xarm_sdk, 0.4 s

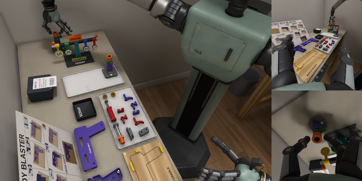R 285 -881 140, 1 -4 -100, -66 75 -4, 38, tips 0 -28 144, 23 91 138, 0 27 146, -23 92 138. L 464 191 242, 13 -99 -7, -99 -13 -10, 126, tips 0 76 145, 23 -74 147, 0 -74 147, -23 -74 147. Base. Camera 873 137 893, -55 -36 -75, -62 78 7
right.set_servo_cartesian([284.7, -880.5, 140.0, -178.0, -1.0, -139.0])
right.set_gripper_position(254)
right.move_thumb(0.0, -28.2, 144.4)
right.move_index(23.0, 90.7, 138.2)
right.move_middle(0.0, 27.2, 146.3)
right.move_ring(-23.0, 91.9, 138.0)
left.set_servo_cartesian([464.0, 191.4, 242.5, -124.8, -82.8, -137.7])
left.set_gripper_position(850)
left.move_thumb(0.0, 75.7, 144.9)
left.move_index(23.0, -74.1, 146.5)
left.move_middle(0.0, -74.1, 146.5)
left.move_ring(-23.0, -74.1, 146.5)
base.move(0.0, 0.0, 0.0)

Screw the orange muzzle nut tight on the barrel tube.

right.set_servo_cartesian([284.0, -879.4, 139.6, -179.6, -2.1, -90.3])
right.set_gripper_position(267)
right.move_thumb(0.0, -29.9, 144.5)
right.move_index(23.0, 101.5, 129.4)
right.move_middle(0.0, 28.5, 146.4)
right.move_ring(-23.0, 101.7, 129.7)
left.set_servo_cartesian([464.0, 191.4, 242.3, -124.2, -82.9, -138.3])
base.move(0.1, -0.1, 0.0)
